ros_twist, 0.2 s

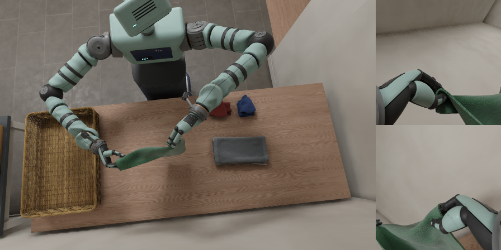R 603 -129 389, 2 97 23, 100 -2 0, 0, tips 13 35 103, 18 46 105, 3 46 104. L 582 78 527, 62 -55 -56, -42 37 -83, 0, tips 14 -35 103, 18 -48 105, 3 -47 104. Base. Camera 659 128 1186, -20 1 -98, 10 99 -1

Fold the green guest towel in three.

right_twist: {linear: {x: 0.003, y: 0.027, z: 0.054}, angular: {x: -0.33, y: 0.00, z: -0.18}}
right_gripper: {position: 0.000}
right_thumb: {thumb_x: 0.000, thumb_y: 0.000, thumb_z: 0.000}
right_index: {index_x: 0.000, index_y: 0.000, index_z: 0.000}
right_middle: {middle_x: 0.000, middle_y: 0.000, middle_z: 0.000}
left_twist: {linear: {x: 0.024, y: 0.072, z: -0.021}, angular: {x: 0.00, y: 0.04, z: 0.11}}
left_gripper: {position: 0.000}
left_thumb: {thumb_x: 0.000, thumb_y: 0.000, thumb_z: 0.000}
left_index: {index_x: 0.000, index_y: 0.000, index_z: 0.000}
left_middle: {middle_x: 0.000, middle_y: 0.000, middle_z: 0.000}
cmd_vel: {linear: {x: 0.000, y: 0.000}, angular: {z: 0.00}}
